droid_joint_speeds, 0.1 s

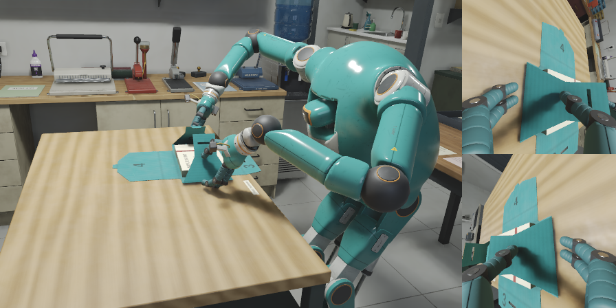R joints 70 98 -68 126 -102 16 -21, 495 -233 886, 53 55 -64, -4 -74 -67, 66, tips 0 -42 146, 12 41 147, -12 42 146. L joints 58 59 -38 121 -119 53 -16, 516 71 887, 44 -62 -65, -5 -74 67, 66, tips 0 42 146, 12 -41 147, -12 -41 147. Torso joints 422. Base. Camera 778 1070 1335, -29 -89 -36, -95 30 4

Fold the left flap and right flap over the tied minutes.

[-0.47, -0.18, 0.46, 0.17, -1.43, 0.17, 1.29, 0.47, 0.000, 0.000, 0.000, 0.000, 0.000, 0.000, 0.000, 0.000, 0.000, -0.07, -0.23, -0.03, 0.19, -0.72, 0.17, 0.45, 0.47, 0.000, 0.008, -0.011, 0.000, 0.000, 0.000, 0.000, 0.000, 0.000, 0.000, 0.000, 0.000, 0.00]
